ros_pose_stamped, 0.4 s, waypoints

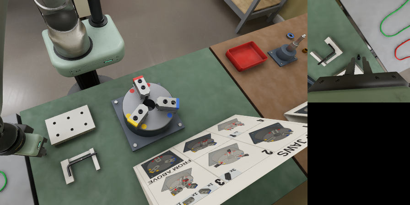R 469 -205 55, -1 1 -100, -53 -85 0, 22. Base. Camera 692 3 618, -36 27 -89, 45 89 9
pose: {position: {x: 0.4688, y: -0.2047, z: 0.0548}, orientation: {x: -0.962, y: 0.273, z: 0.004, w: 0.003}}
gripper: {position: 0.0215}
base: {forward: 0.0000, left: 0.0000, turn_left: 0.000}

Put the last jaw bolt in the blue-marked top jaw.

pose: {position: {x: 0.4674, y: -0.2030, z: 0.0419}, orientation: {x: -0.962, y: 0.273, z: 0.000, w: -0.001}}
base: {forward: 0.0000, left: 0.0001, turn_left: 0.000}
